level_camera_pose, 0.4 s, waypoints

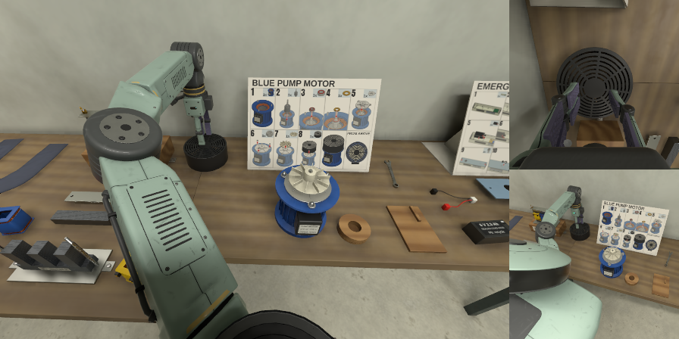R -176 411 616, 0 100 0, -2 0 -100, 50. Base. Camera 514, 0 68 73, 100 0 0
R456603404500600500498500400050 B500500500

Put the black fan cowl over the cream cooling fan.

R456609404
